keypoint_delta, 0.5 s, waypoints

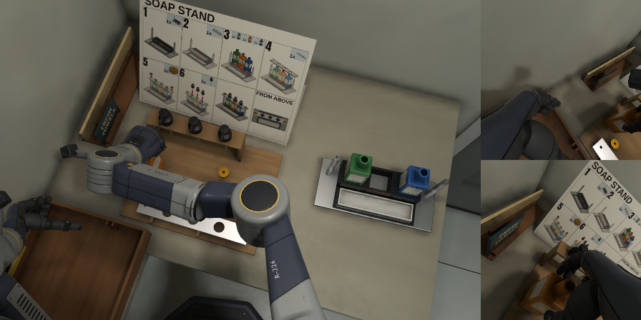R -233 957 372, 0 100 0, 29 0 96, 58, tips 15 10 125, 24 83 125, 7 83 126, -10 40 66, -21 39 60. L -377 876 211, 60 75 30, 75 -39 -53, 96, tips 15 12 123, 21 -106 124, 4 -106 125, -13 -107 122, -28 -104 102. Base. Camera 1072, -1 94 35, 100 1 0

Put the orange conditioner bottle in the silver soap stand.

R500505500507500527493500474t500510499i500491499m500489499r500500500l500501500 L500500500 B500500500
